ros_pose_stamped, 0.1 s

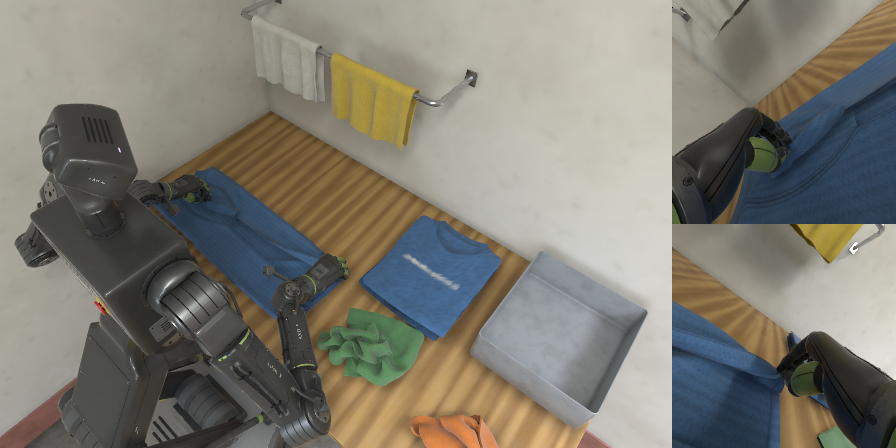R 440 -195 839, 52 2 -86, 86 -1 52, 0, tips 11 51 119, 18 56 125, 2 58 126, -13 50 122, -27 52 109. L 369 303 841, 35 -1 -94, -94 -1 -35, 0, tips 14 -48 121, 22 -58 126, 4 -54 124, -12 -50 122, -28 -51 110. Base. Camera -109 -690 1924, 48 43 -76, 66 -75 0
right_pose: {position: {x: 0.4395, y: -0.1953, z: 0.8395}, orientation: {x: 0.683, y: 0.679, z: 0.196, w: 0.183}}
right_gripper: {position: 0.0000}
right_thumb: {thumb_x: 0.0107, thumb_y: 0.0510, thumb_z: 0.1192}
right_index: {index_x: 0.0181, index_y: 0.0559, index_z: 0.1252}
right_middle: {middle_x: 0.0022, middle_y: 0.0583, middle_z: 0.1259}
right_ring: {ring_x: -0.0127, ring_y: 0.0498, ring_z: 0.1218}
right_little: {little_x: -0.0275, little_y: 0.0517, little_z: 0.1091}
left_pose: {position: {x: 0.3685, y: 0.3030, z: 0.8407}, orientation: {x: -0.698, y: 0.694, z: -0.128, w: 0.121}}
left_gripper: {position: 0.0000}
left_thumb: {thumb_x: 0.0140, thumb_y: -0.0484, thumb_z: 0.1207}
left_index: {index_x: 0.0221, index_y: -0.0580, index_z: 0.1262}
left_middle: {middle_x: 0.0037, middle_y: -0.0544, middle_z: 0.1243}
left_ring: {ring_x: -0.0124, ring_y: -0.0500, ring_z: 0.1219}
left_little: {little_x: -0.0279, little_y: -0.0513, little_z: 0.1095}
base: {forward: 0.0000, left: 0.0000, turn_left: 0.000}

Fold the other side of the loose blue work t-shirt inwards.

right_pose: {position: {x: 0.4425, y: -0.1959, z: 0.8389}, orientation: {x: 0.683, y: 0.679, z: 0.196, w: 0.183}}
right_thumb: {thumb_x: 0.0193, thumb_y: 0.0732, thumb_z: 0.1063}
right_index: {index_x: 0.0199, index_y: 0.0356, index_z: 0.1159}
right_middle: {middle_x: 0.0044, middle_y: 0.0459, middle_z: 0.1201}
right_little: {little_x: -0.0274, little_y: 0.0517, little_z: 0.1091}
left_pose: {position: {x: 0.3757, y: 0.3033, z: 0.8403}, orientation: {x: -0.699, y: 0.694, z: -0.128, w: 0.122}}
left_thumb: {thumb_x: 0.0195, thumb_y: -0.0733, thumb_z: 0.1061}
left_index: {index_x: 0.0199, index_y: -0.0356, index_z: 0.1158}
left_middle: {middle_x: 0.0047, middle_y: -0.0452, middle_z: 0.1200}
left_ring: {ring_x: -0.0124, ring_y: -0.0504, ring_z: 0.1219}
